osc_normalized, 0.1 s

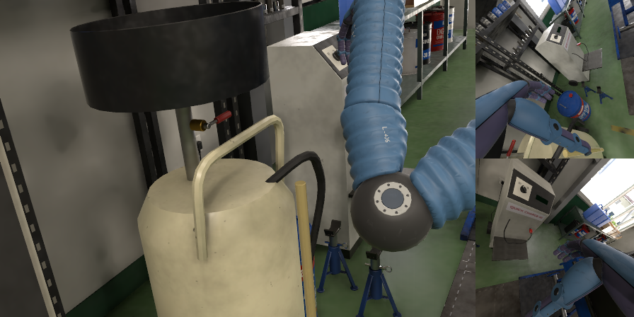R 816 -42 987, 0 0 -100, 100 0 0, 116, tips 15 -27 139, 23 111 142, 6 111 142, -11 111 137. L 451 569 986, 0 0 -100, -100 0 0, 116, tips 31 18 142, 23 -118 140, 6 -114 142, -11 -113 137. Camera -553 1060 1223, 92 -16 -36, -22 -97 -12

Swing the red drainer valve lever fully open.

[0.007, 0.006, -0.002, 0.000, 0.000, -0.001, -1.00, 0.000, 0.000, 0.000, 0.000, 0.000, 0.000, 0.000, 0.000, 0.000, 0.000, 0.000, 0.000, 0.001, 0.009, -0.005, 0.000, 0.000, -0.001, -0.19, 0.039, -0.249, -0.140, 0.008, -0.101, -0.087, 0.000, -0.070, -0.030, -0.019, -0.096, -0.045]
